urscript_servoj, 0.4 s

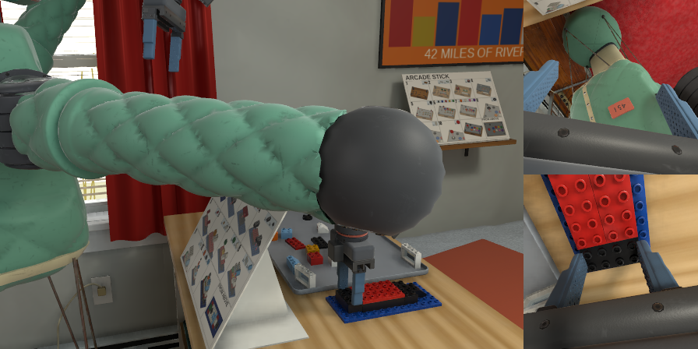R joints 94 73 -115 122 -101 71 70, 605 -406 842, 0 0 -100, -34 -94 0, 56. L joints 142 23 -99 127 149 -65 42, 364 -91 1310, -21 -15 -97, -72 -65 26, 110. Torso joints 673. Base. Camera -42 -1020 1336, 55 79 -27, 82 -58 -2
servoj([1.6362, 1.2820, -2.0058, 2.1295, -1.7674, 1.2322, 1.2222]) # right
rq_move(124) # right
servoj([2.4829, 0.3971, -1.7208, 2.2233, 2.6026, -1.1418, 0.7245]) # left
rq_move(0) # left
set_torso([0.673])
set_base([0.000, 0.000, 0.0000])

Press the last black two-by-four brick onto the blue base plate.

servoj([1.6359, 1.2705, -2.0359, 2.1166, -1.7793, 1.2044, 1.2253]) # right
rq_move(147) # right
servoj([2.4801, 0.3953, -1.7232, 2.2215, 2.6005, -1.1411, 0.7230]) # left
set_torso([0.674])
set_base([0.000, 0.000, -0.0002])
